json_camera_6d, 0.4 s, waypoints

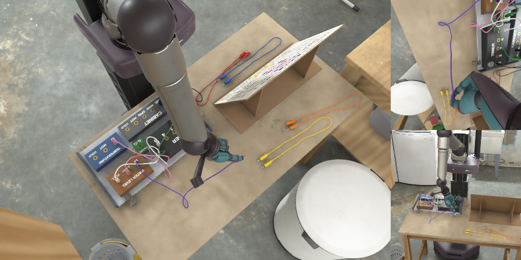R 124 87 1043, 87 20 45, -47 4 88, 0, tips 13 37 125, 16 58 127, 7 45 63, -10 43 56, -22 42 51. Base. Camera 1149, -5 -38 -92
{"arm": {"position": [0.124, 0.087, 1.043], "rotation": [-0.159, 0.978, -0.133, -0.466, 0.044, 0.884], "gripper": 0.000, "thumb": [0.013, 0.037, 0.125], "index": [0.016, 0.058, 0.127], "middle": [0.007, 0.045, 0.063], "ring": [-0.010, 0.043, 0.056], "little": [-0.022, 0.042, 0.051]}, "base": [0.000, 0.000, 0.000]}

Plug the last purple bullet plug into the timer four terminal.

{"arm": {"position": [0.105, 0.097, 1.045], "rotation": [-0.341, 0.861, -0.378, -0.461, 0.197, 0.865], "gripper": 0.000, "thumb": [0.016, 0.055, 0.119], "index": [0.019, 0.039, 0.120], "middle": [0.007, 0.045, 0.063], "ring": [-0.010, 0.042, 0.057], "little": [-0.022, 0.042, 0.051]}, "base": [0.000, 0.000, 0.000]}
